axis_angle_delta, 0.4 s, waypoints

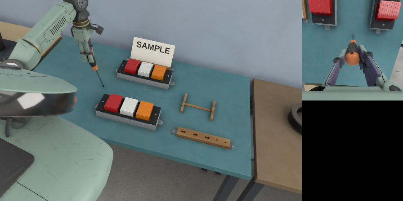R 740 260 170, 5 -14 -99, -96 -27 -1, 32. Base. Camera -64 -344 894, 67 25 -70, 43 -90 10

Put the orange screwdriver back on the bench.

position: -1.6 6.0 -4.9; rotation: -1.00 0.02 0.09 2.5; gripper: 0.0
base: 0.0 0.0 0.0
